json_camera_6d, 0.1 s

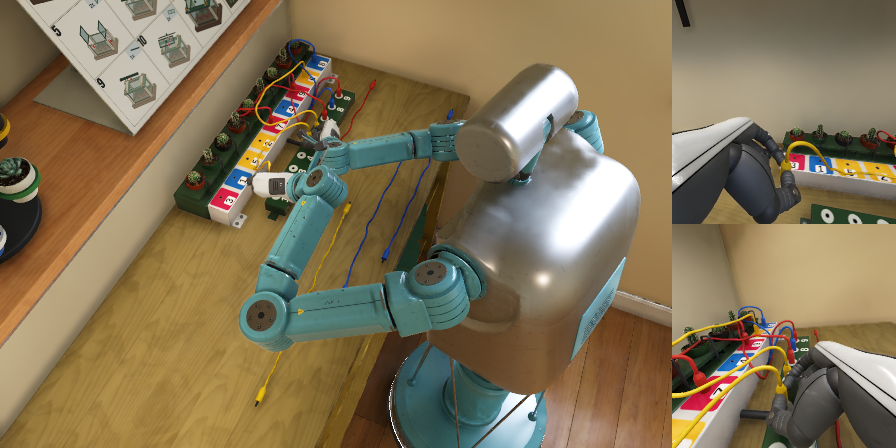R -74 -232 1627, -62 2 79, 56 -69 46, 3, tips 19 34 106, 18 58 107, 6 46 63. L -148 -93 1367, -12 -7 99, 99 -5 11, 2, tips 18 -34 106, 19 -58 108, 7 -45 62. Base. Camera 2035, 0 -58 -81
{"right": {"position": [-0.074, -0.232, 1.627], "rotation": [-0.554, -0.723, -0.414, 0.557, -0.691, 0.461], "gripper": 0.003, "thumb": [0.019, 0.034, 0.106], "index": [0.018, 0.058, 0.107], "middle": [0.006, 0.046, 0.063]}, "left": {"position": [-0.148, -0.093, 1.367], "rotation": [-0.044, -0.996, -0.072, 0.992, -0.052, 0.114], "gripper": 0.002, "thumb": [0.018, -0.034, 0.106], "index": [0.019, -0.058, 0.108], "middle": [0.007, -0.045, 0.062]}, "base": [0.000, 0.000, 0.000]}

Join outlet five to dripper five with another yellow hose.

{"right": {"position": [-0.075, -0.226, 1.633], "rotation": [-0.557, -0.723, -0.409, 0.556, -0.691, 0.462], "gripper": 0.000, "thumb": [0.021, 0.053, 0.095], "index": [0.023, 0.040, 0.096], "middle": [0.006, 0.046, 0.063]}, "left": {"position": [-0.148, -0.093, 1.367], "rotation": [-0.043, -0.996, -0.072, 0.992, -0.052, 0.114], "gripper": 0.000, "thumb": [0.019, -0.043, 0.101], "index": [0.021, -0.049, 0.103], "middle": [0.007, -0.045, 0.062]}, "base": [0.000, 0.000, 0.000]}
